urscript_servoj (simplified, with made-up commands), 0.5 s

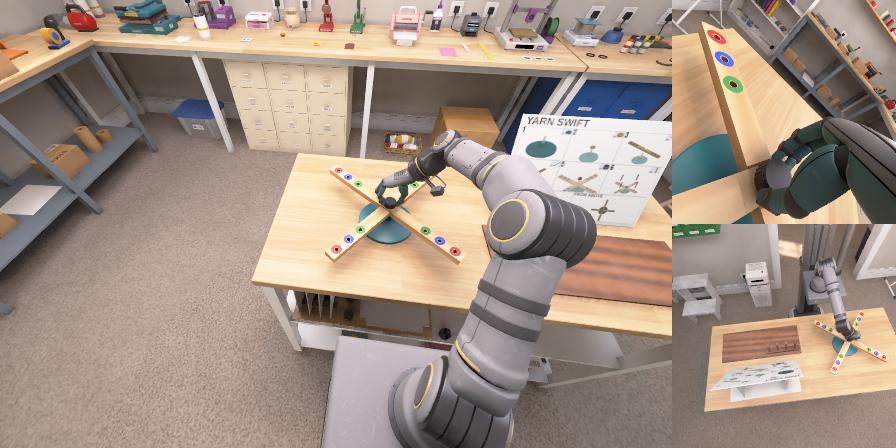R joints 22 40 29 78 21 63 -92, 539 85 97, -1 0 -100, 11 99 0, 28, tips 13 17 104, 20 58 105, 4 59 105. Torso joints 518. Base. Head 8 52. Camera 14 168 643, 61 9 -79, 14 -99 0
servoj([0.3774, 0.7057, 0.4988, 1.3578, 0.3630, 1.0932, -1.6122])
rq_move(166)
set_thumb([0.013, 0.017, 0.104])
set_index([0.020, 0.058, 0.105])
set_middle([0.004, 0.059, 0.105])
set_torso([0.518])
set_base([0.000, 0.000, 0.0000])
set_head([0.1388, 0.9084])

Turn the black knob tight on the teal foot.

servoj([-0.0663, 0.3042, 0.0527, 1.8899, 0.2432, 0.3259, -0.3583])
rq_move(213)
set_thumb([0.014, 0.037, 0.099])
set_index([0.019, 0.050, 0.103])
set_middle([0.005, 0.052, 0.103])
set_base([0.000, 0.000, 0.0003])
